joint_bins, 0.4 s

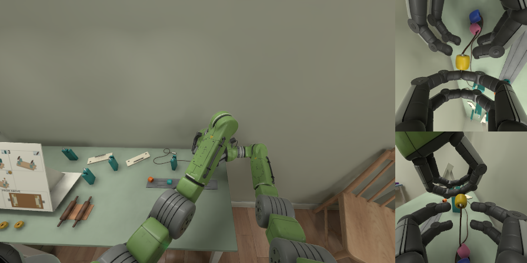R joints 9 30 17 40 131 -123 40, 610 -27 102, -1 100 -3, 100 1 0, 31, tips 19 -24 131, 18 24 130, -18 23 130, -18 -23 131. L joints -32 22 51 48 21 -142 68, 612 20 136, 37 38 -85, -93 15 -34, 0, tips 18 7 130, 18 -7 131, -18 -6 130, -18 6 130. Torso joints 627. Base. Camera 119 1 663, 76 2 -66, 3 -100 0

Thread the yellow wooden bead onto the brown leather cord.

128 128 128 128 128 128 128 64 128 128 128 128 128 128 128 128 128 128 128 128 111 154 102 104 79 121 121 1 128 128 128 128 128 128 128 128 128 128 128 128 128 128 128 128
